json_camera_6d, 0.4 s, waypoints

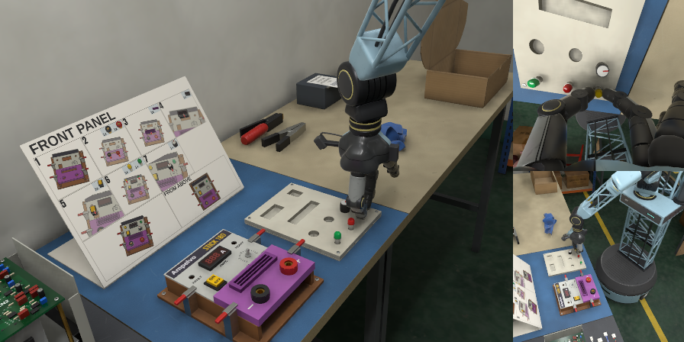R 225 70 1035, 10 85 52, 47 -50 72, 11, tips 0 -18 176, 30 124 157, 0 16 178, -30 124 157. Camera 621, -7 -87 -48
{"arm": {"position": [0.225, 0.070, 1.035], "rotation": [-0.875, -0.175, 0.451, 0.473, -0.503, 0.723], "gripper": 0.011, "thumb": [0.000, -0.018, 0.176], "index": [0.030, 0.124, 0.157], "middle": [0.000, 0.016, 0.178], "ring": [-0.030, 0.124, 0.157]}}

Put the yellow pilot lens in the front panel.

{"arm": {"position": [0.225, 0.064, 1.031], "rotation": [-0.875, -0.175, 0.451, 0.473, -0.503, 0.723], "gripper": 0.000, "thumb": [0.000, -0.009, 0.172], "index": [0.030, 0.112, 0.167], "middle": [0.000, 0.001, 0.171], "ring": [-0.030, 0.111, 0.167]}}
